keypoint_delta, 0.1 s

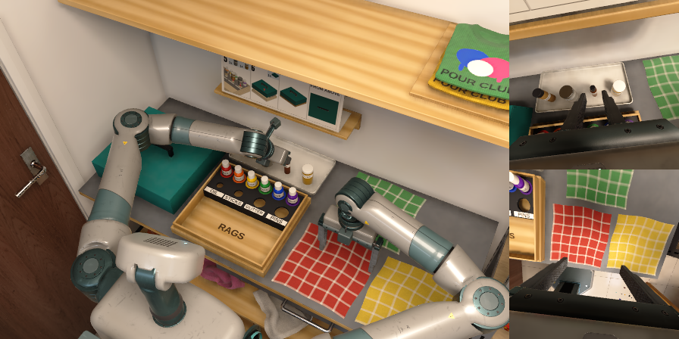R 161 1209 700, 0 100 0, 86 0 -51, 128. L 0 1278 1112, 30 82 50, 86 0 -51, 38. Base. Camera 1404, -5 77 64, 100 7 0

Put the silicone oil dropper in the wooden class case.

L509524520499500498499500498 B500500500
